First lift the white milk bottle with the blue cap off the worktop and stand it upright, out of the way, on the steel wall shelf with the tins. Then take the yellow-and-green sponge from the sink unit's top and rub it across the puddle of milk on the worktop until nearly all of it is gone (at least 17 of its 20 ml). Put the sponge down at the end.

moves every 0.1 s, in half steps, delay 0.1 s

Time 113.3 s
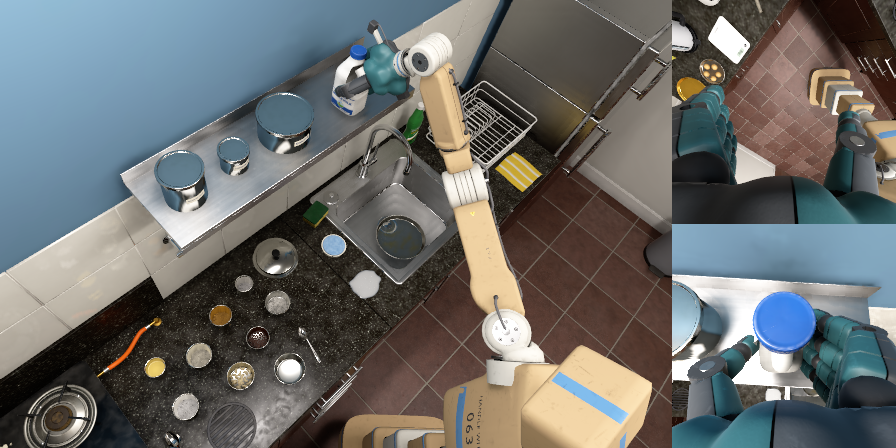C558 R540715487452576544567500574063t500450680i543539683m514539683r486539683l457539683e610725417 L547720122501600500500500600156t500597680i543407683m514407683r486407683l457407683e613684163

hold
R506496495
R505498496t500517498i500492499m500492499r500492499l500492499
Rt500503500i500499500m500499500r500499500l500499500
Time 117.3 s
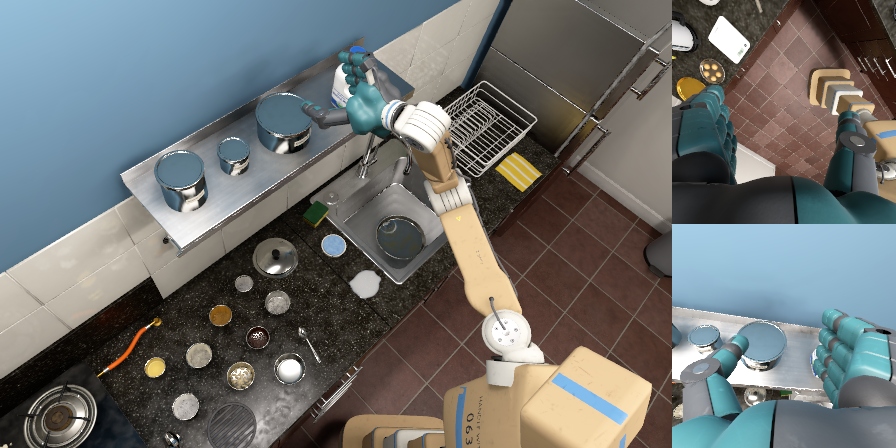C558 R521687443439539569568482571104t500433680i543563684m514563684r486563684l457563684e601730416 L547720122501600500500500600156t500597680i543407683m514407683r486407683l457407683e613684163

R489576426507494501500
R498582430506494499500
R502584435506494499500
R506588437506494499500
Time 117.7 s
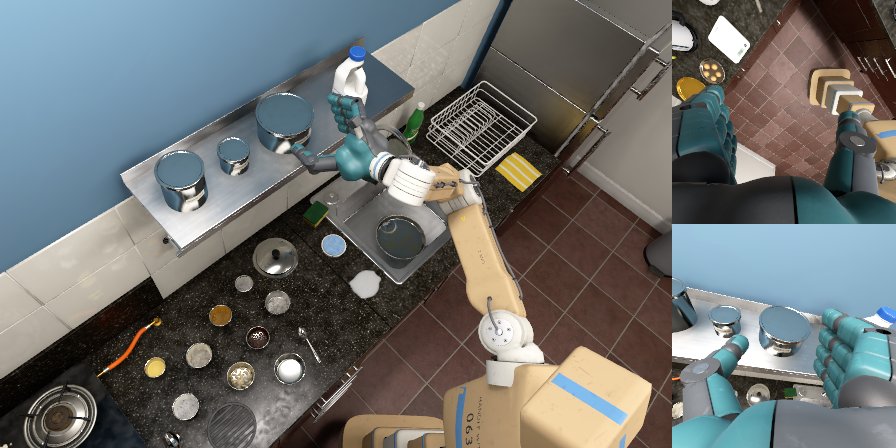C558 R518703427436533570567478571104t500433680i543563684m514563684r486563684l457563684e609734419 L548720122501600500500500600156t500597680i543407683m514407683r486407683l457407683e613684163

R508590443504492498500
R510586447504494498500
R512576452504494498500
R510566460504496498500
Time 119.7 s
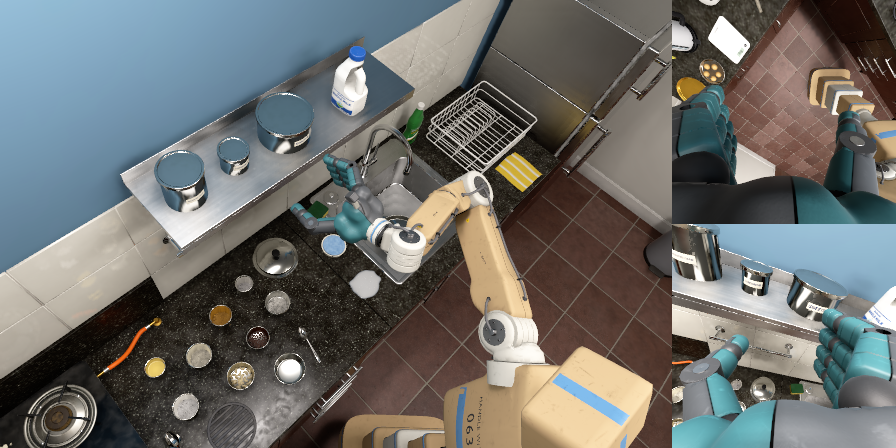C558 R520730409433528569563473573104t500433680i543563684m514563684r486563684l457563684e617739421 L547720122501600500500500600156t500597680i543407683m514407683r486407683l457407683e613684163

R508530503e491548500 L505532502e491536504
R506546504e494556501 L505546502e492546502
R506552504e498552501 L505552502e497544499
R506546504e496552502 L505546502e496544500
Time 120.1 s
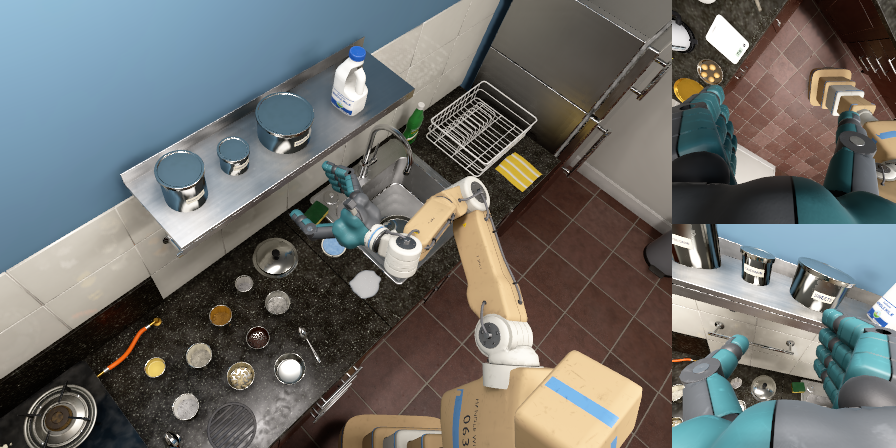C558 R520739409433528569563473573104t500433680i543563684m514563684r486563684l457563684e618745422 L547729122501600500500500600156t500597680i543407683m514407683r486407683l457407683e613690162

R506538504e494552501 L505540502e490542503
R507536505e493552499 L504538500e488542503
R507528505e488552499 L504528500e482542509
R506512504e487540500 L505512502e480528509
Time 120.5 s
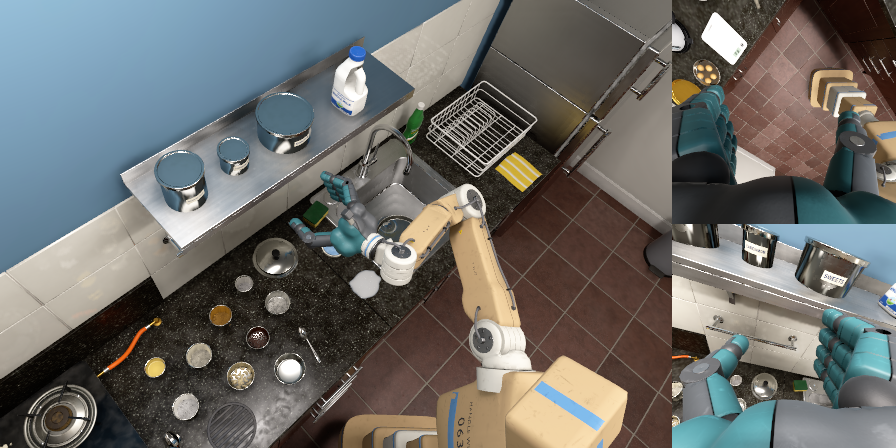C558 R520748409433528569563473573104t500433680i543563684m514563684r486563684l457563684e618753422 L547738121501600500500500600156t500597680i543407683m514407683r486407683l457407683e614700162

L504500503
hold
hold
R508500503
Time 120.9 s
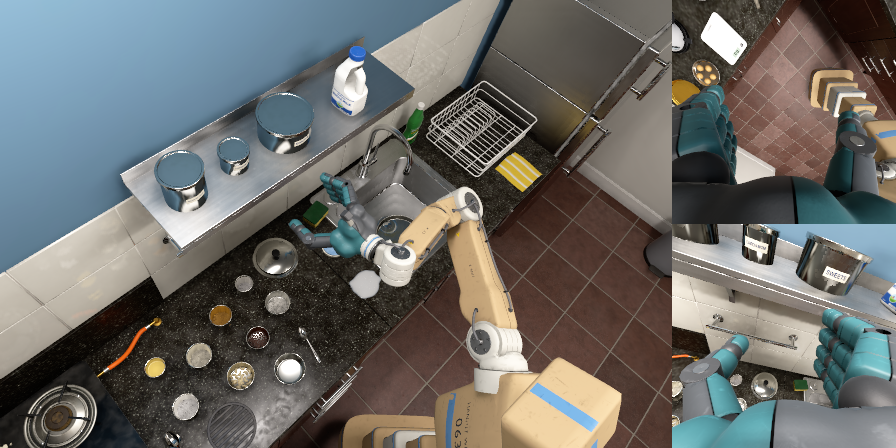C558 R520749409433528569563473573104t500433680i543563684m514563684r486563684l457563684e618756421 L547739122501600500500500600156t500597680i543407683m514407683r486407683l457407683e613703163

R506502504t500498500i500503500m500503500r500503500l500503500
R507522514498502496500t500492500i500509500m500509500r500509500l500509500
R509548529494506492500t500489500i500512500m500512500r500512500l500512500
R512568539493508490500
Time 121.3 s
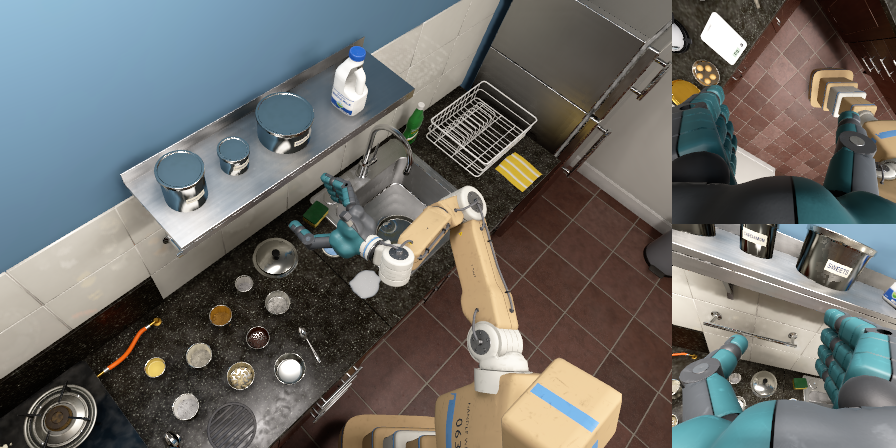C558 R520752411434530569564473572113t500430681i543568684m514568684r486568684l457568684e619755422 L547739121501600500500500600156t500597680i543407683m514407683r486407683l457407683e613703163

R516582543492510488500
R518590547489512485500
R516592548487512486500
R515592550489512485500
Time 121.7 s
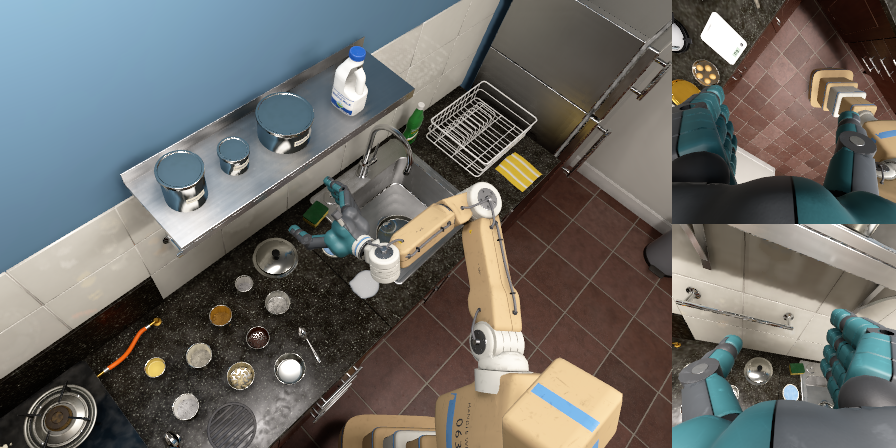C558 R522771420443540572567472569127t500423681i543575684m514575684r486575684l457575684e627748421 L548739121501600500500500600156t500597680i543407683m514407683r486407683l457407683e613703163

R517590554489512485500
R519592553489512485500
R520588555489512485500
R520588555489510487500
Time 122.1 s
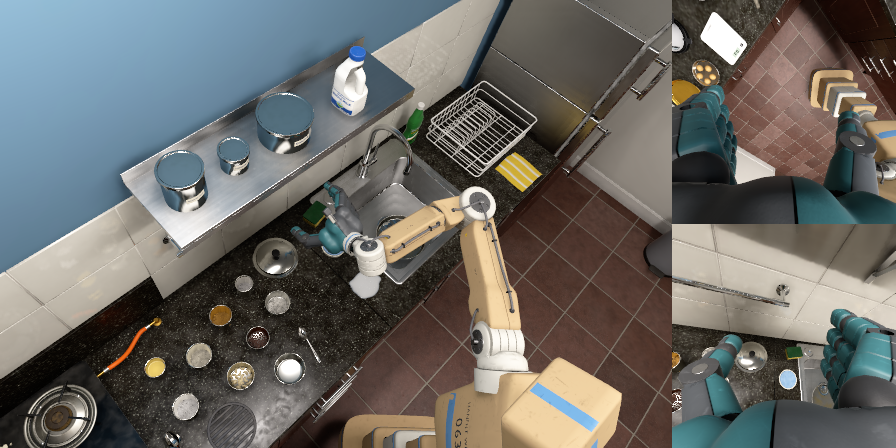C558 R524792431455551573570470565127t500422681i543575684m514575684r486575684l457575684e627757423 L547739122501600500500500600156t500597680i543407683m514407683r486407683l457407683e612703163

R518586556491506491500
R519586558491504495500
R520584559492500497500
R520582559492498497500
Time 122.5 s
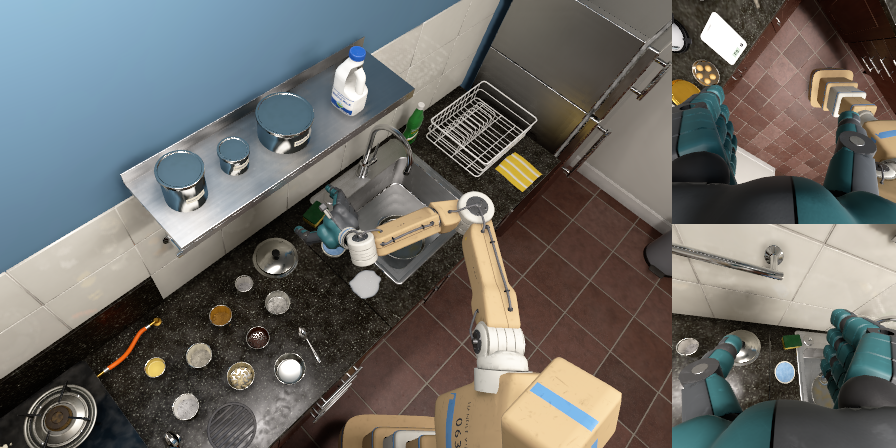C558 R527813444461559571571470564127t500422681i543575684m514575684r486575684l457575684e630765424 L547739122501600500500500600156t500597680i543407683m514407683r486407683l457407683e613703163

R519580562492498497500
R518580565490500498500
R517580567489500496500
R517576567492498497500
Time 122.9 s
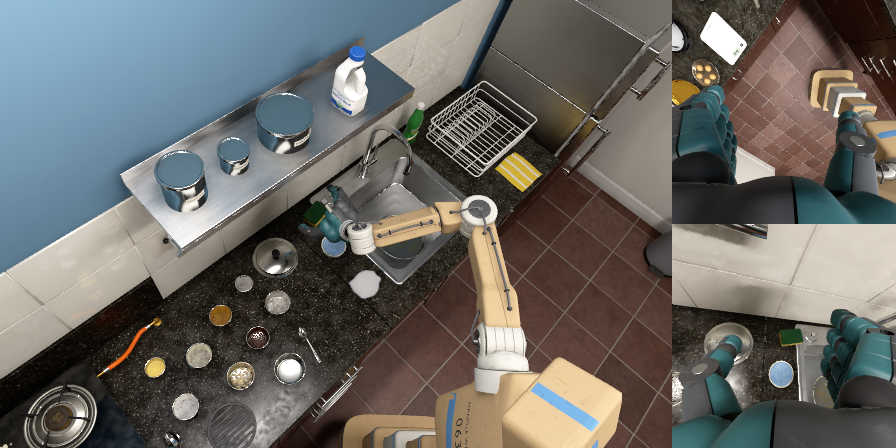C558 R531832458462564567570473566127t500422681i543575684m514575684r486575684l457575684e636769424 L548739122501600500500500600156t500597680i543407683m514407683r486407683l457407683e613703163

R517576567492498497500
R518576569492498497500
R515574568493498499500
R514574566493500499500
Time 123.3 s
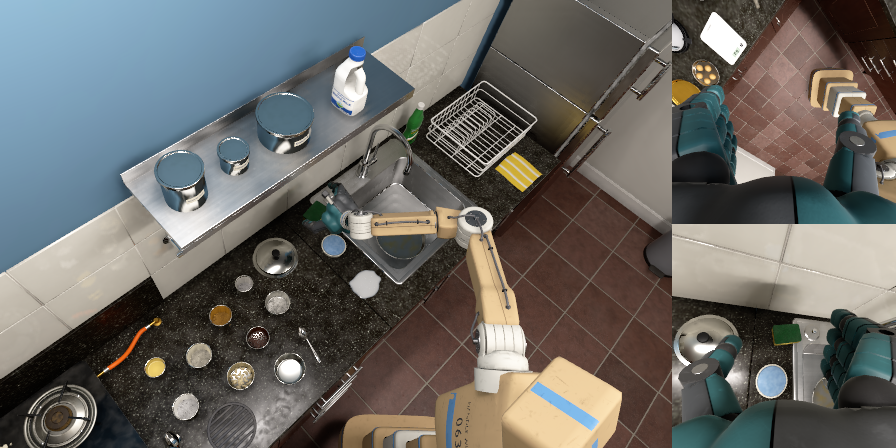C558 R534850473464570562568475569127t500422681i543575684m514575684r486575684l457575684e639783423 L548739122501600500500500600156t500597680i543407683m514407683r486407683l457407683e612703163

R512574567493500499500
R503572563495498498500
R494570558496498500500
R486562544498500501500
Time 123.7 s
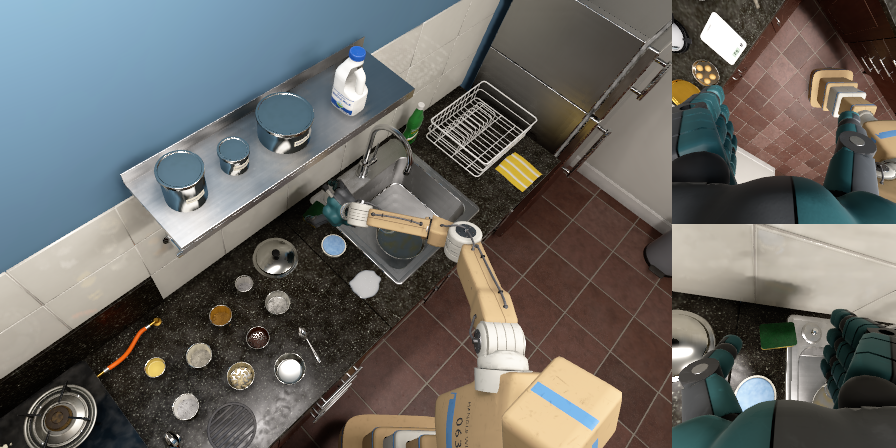C558 R536867488465574557567478571127t500422681i543575684m514575684r486575684l457575684e635799420 L548739122501600500500500600156t500597680i543407683m514407683r486407683l457407683e612703163

R482552533
R482538522
R483526515
R487510506
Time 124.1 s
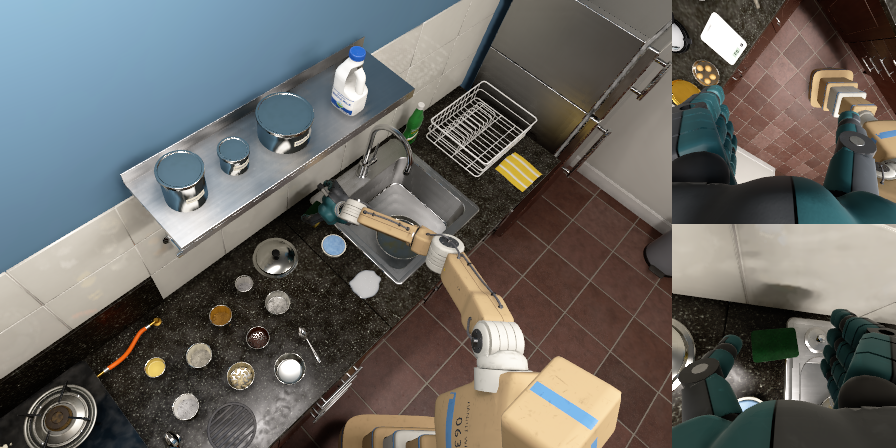C558 R532879496465575556567478571127t500422681i543575684m514575684r486575684l457575684e625810415 L547739122501600500500500600156t500597680i543407683m514407683r486407683l457407683e612703163

R496500500
hold
hold
hold
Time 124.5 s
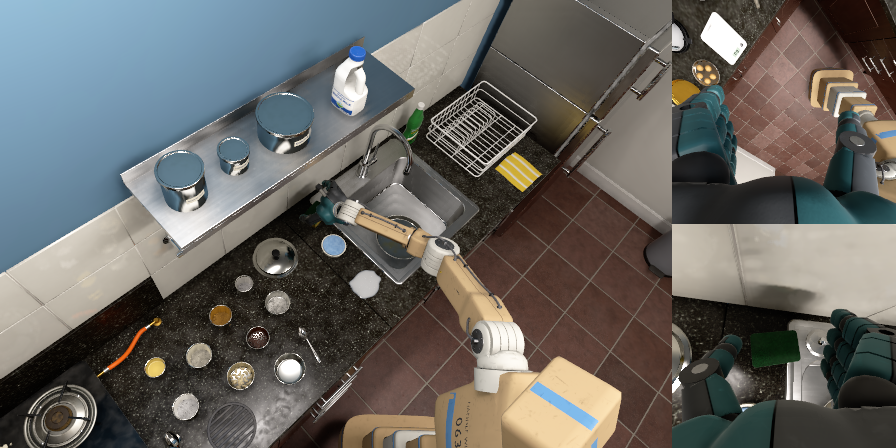C558 R531881497465574557567478571127t500422681i543575684m514575684r486575684l457575684e621811413 L548739122501600500500500600156t500597680i543407683m514407683r486407683l457407683e613703162

hold
R500492496
R499490494
R501490493
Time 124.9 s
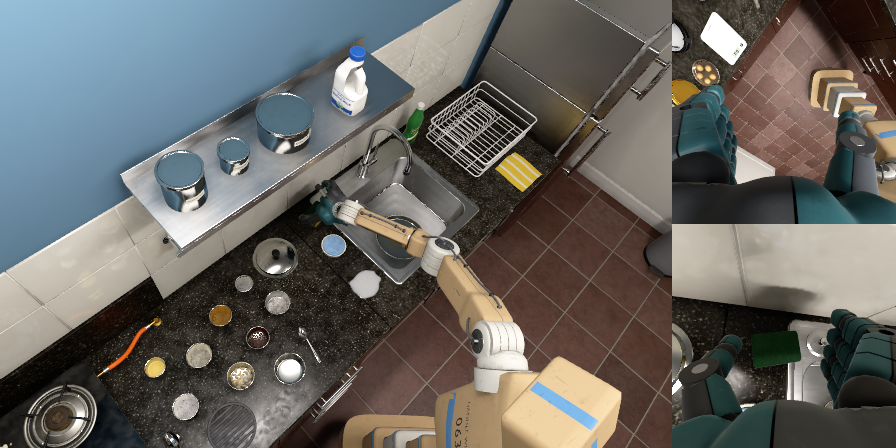C558 R531880496464574557567478571127t500422681i543575684m514575684r486575684l457575684e621811413 L547739122501600500500500600156t500597680i543407683m514407683r486407683l457407683e613703163

R501492493
hold
hold
R499506507500508500500
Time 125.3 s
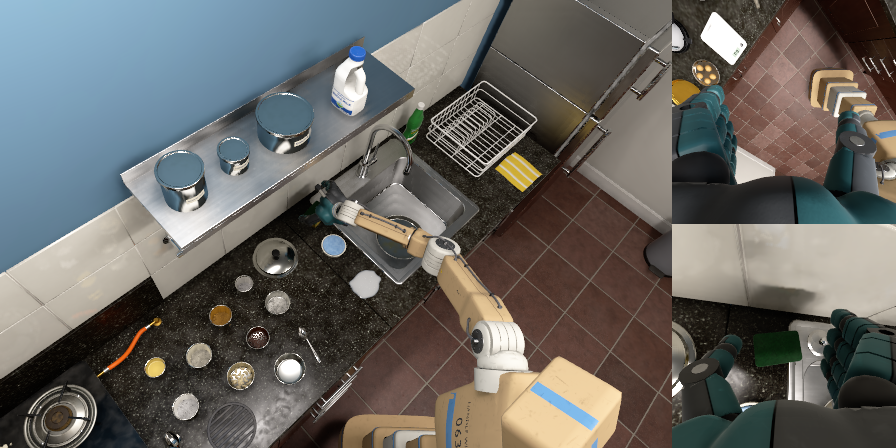C558 R531880496464574557567478571127t500422681i543575684m514575684r486575684l457575684e622811413 L547739122501600500500500600156t500597680i543407683m514407683r486407683l457407683e613703163

R495516513500514500500
R494524510500510500500
R497528504
R502530499500502500500
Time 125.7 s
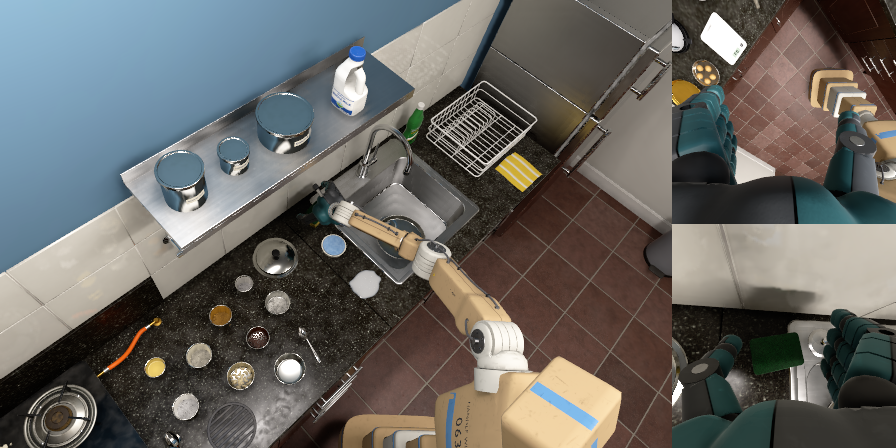C558 R529884498468575559572478566127t500422681i543575684m514575684r486575684l457575684e615813411 L547739122501600500500500600156t500597680i543407683m514407683r486407683l457407683e613703163

R505526497
R505520496
R503514496
R502506499
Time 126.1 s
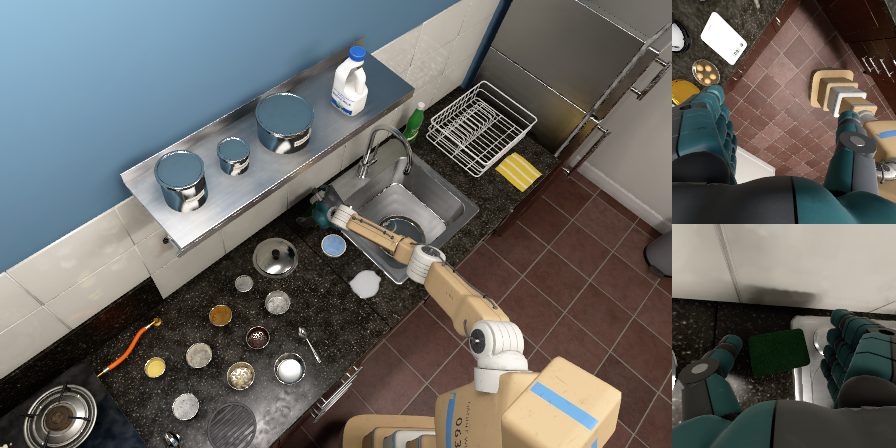C558 R530891498469575559572479566127t500422681i543575684m514575684r486575684l457575684e611816408 L548739122501600500500500600156t500597680i543407683m514407683r486407683l457407683e613703162

hold
R503494496
hold
hold
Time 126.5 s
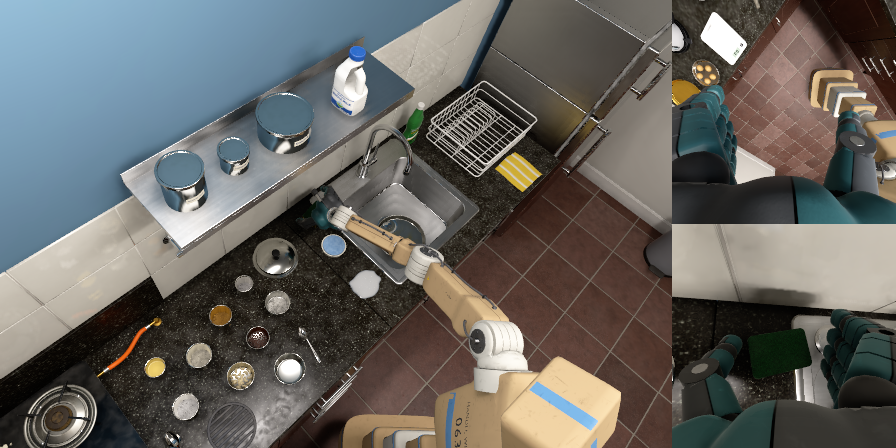C558 R529892498469575559572478566127t500422681i543575684m514575684r486575684l457575684e610816407 L547739122501600500500500600156t500597680i543407683m514407683r486407683l457407683e613703163

hold
hold
hold
R504496498
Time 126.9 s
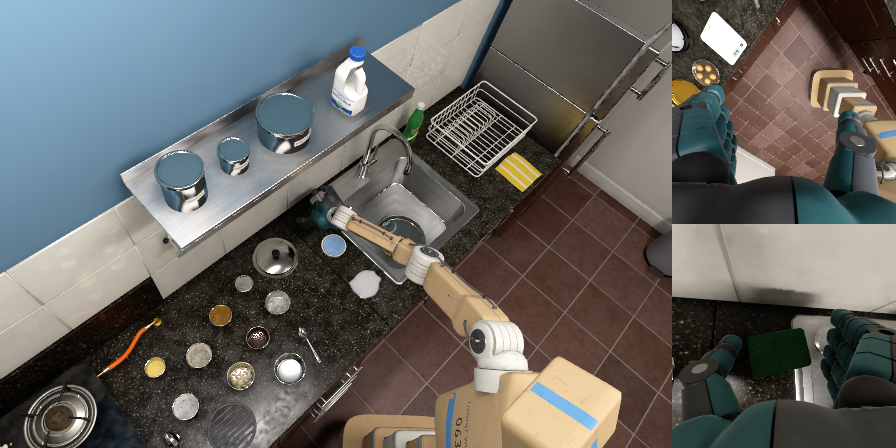C558 R530891498469575559572478566127t500422681i543575684m514575684r486575684l457575684e610816407 L547739122501600500500500600156t500597680i543407683m514407683r486407683l457407683e613703163

hold
hold
hold
R502494495t500505500i500496500m500496500r500496500l500496500
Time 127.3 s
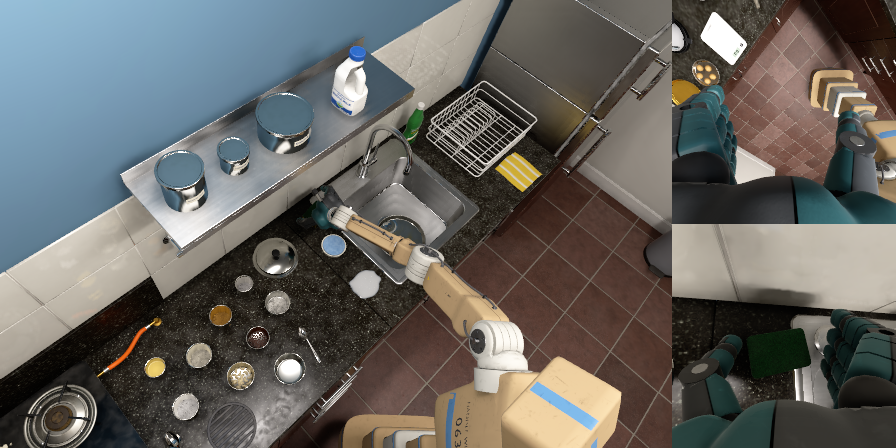C558 R530892498469575559572478566127t500422681i543575684m514575684r486575684l457575684e610816407 L547739122501600500500500600156t500597680i543407683m514407683r486407683l457407683e613703163

Rt500511500i500490500m500490500r500490500l500490500
R502496495t500511500i500489500m500489500r500489500l500489500
R503498496t500511500i500489500m500489500r500489500l500489500
Rt500511500i500489500m500489500r500489500l500489500
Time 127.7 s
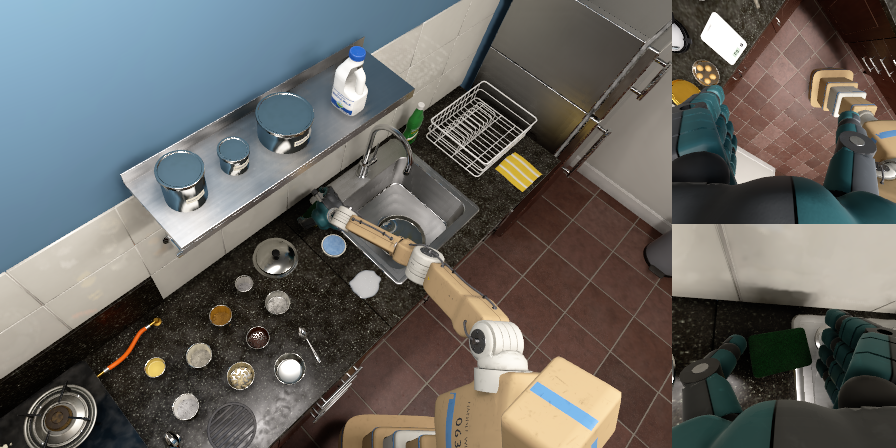C558 R529892498469575559572478566110t500430681i543566684m514566684r486566684l457566684e610816407 L547739122501600500500500600156t500597680i543407683m514407683r486407683l457407683e613703163

Rt500511500i500489500m500489500r500489500l500489500
R503496496t500511500i500489500m500489500r500489500l500489500
R503498496t500511500i500489500m500489500r500489500l500489500
Rt500511500i500489500m500489500r500489500l500489500
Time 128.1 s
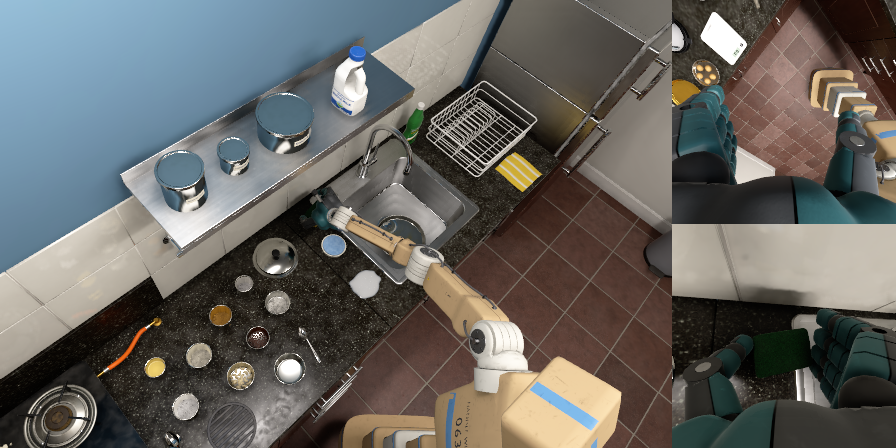C558 R530892498469575559572478566087t500441681i543554684m514554684r486554684l457554684e610816407 L547739122501600500500500600156t500597680i543407683m514407683r486407683l457407683e613703163

R501498497t500511500i500488500m500488500r500488500l500488500
Rt500512500i500495500m500495500r500495500l500495500
R503498496t500499499i500494499m500494499r500494499l500494499
R504498498t500502499i500498499m500498499r500498499l500498499
